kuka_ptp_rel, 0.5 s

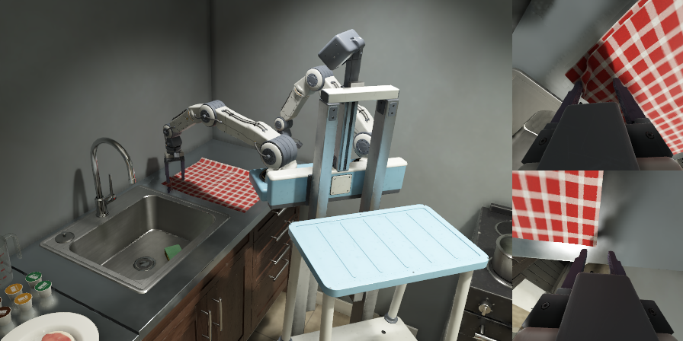R joints -29 48 103 0 29 -16, 666 27 967, 0 0 -100, 72 -70 0, 40. L joints 34 73 53 0 54 -26, 763 511 935, 0 0 -100, 14 -99 0, 60. Torso joints 855. Camera -1027 664 1886, 85 -26 -45, -28 -96 3

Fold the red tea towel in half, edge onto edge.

L: PTP_REL {A1 1.18, A2 1.46, A3 -3.41, A4 -0.02, A5 1.92, A6 -1.15}
L: GRIP(23.6)
